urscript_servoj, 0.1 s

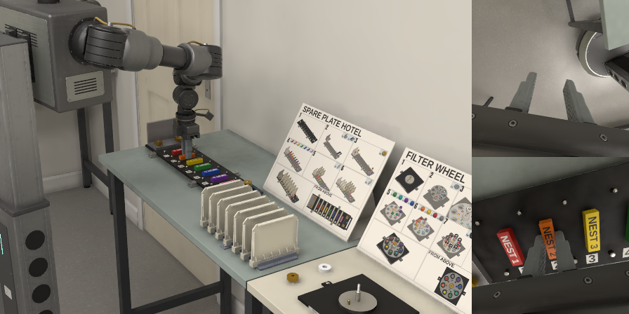R joints 75 -1 -109 70 -68 -8 -8, 505 -25 31, 0 0 -100, -18 -98 0, 15. L joints 107 60 -122 126 -71 -4 -70, 394 391 197, 0 0 -100, -68 -73 0, 40. Torso joints 882. Base. Camera -913 -1887 947, 62 70 -37, 75 -66 0
servoj([1.3041, -0.0097, -1.8946, 1.2297, -1.1823, -0.1455, -0.1379]) # right
rq_move(220) # right
servoj([1.8591, 1.0552, -2.1301, 2.2056, -1.2421, -0.0637, -1.2238]) # left
rq_move(162) # left
set_torso([0.882])
set_base([0.000, 0.000, 0.0000])

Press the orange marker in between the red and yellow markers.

servoj([1.3033, -0.0111, -1.8951, 1.2261, -1.1820, -0.1450, -0.1402]) # right
rq_move(255) # right
servoj([1.8573, 1.0560, -2.1307, 2.2056, -1.2407, -0.0658, -1.2249]) # left
set_base([0.000, 0.000, -0.0001])
